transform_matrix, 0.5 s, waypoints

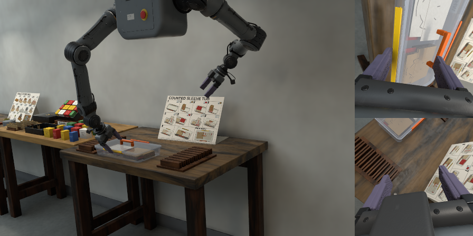R 389 71 1141, -39 56 -74, 53 79 32, 94. L -15 381 885, 64 8 -77, 76 10 64, 80. Base. Camera -1108 -1337 1398, 66 73 -19, 73 -68 -6
right matrix: -0.757 0.528 -0.386 0.389 0.265 0.787 0.557 0.071 0.598 0.320 -0.735 1.141; gripper: 0.094
left matrix: -0.125 0.761 0.637 -0.015 0.992 0.098 0.077 0.381 -0.004 0.641 -0.767 0.885; gripper: 0.080
base: 0.000 0.000 0.000

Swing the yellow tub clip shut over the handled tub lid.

right matrix: -0.757 0.528 -0.386 0.389 0.265 0.787 0.557 0.071 0.598 0.319 -0.735 1.141
left matrix: -0.125 0.759 0.639 -0.003 0.992 0.098 0.077 0.382 -0.004 0.643 -0.766 0.891
